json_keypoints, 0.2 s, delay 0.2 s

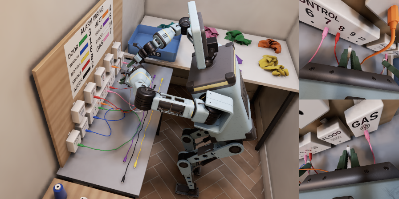R 633 -237 903, 64 17 -75, -3 -97 -24, 11. L 628 -48 904, 65 -24 -72, 2 -94 33, 11. Base. Camera 248 1186 1975, 11 -72 -69, -97 -22 9
{"right": {"points": [555.9, -257.6, 992.6, 633.4, -222.3, 906.7, 632.6, -252.3, 899.3]}, "left": {"points": [549.4, -18.9, 989.8, 628.2, -62.5, 908.9, 627.6, -33.2, 898.6]}, "base": [0.0, 0.0, 0.000]}

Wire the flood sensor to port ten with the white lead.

{"right": {"points": [557.6, -259.6, 993.1, 634.8, -227.7, 906.4, 634.7, -247.1, 901.4]}, "left": {"points": [559.7, -15.9, 986.7, 637.1, -56.6, 903.9, 637.2, -37.8, 897.2]}, "base": [0.1, 0.0, 0.000]}
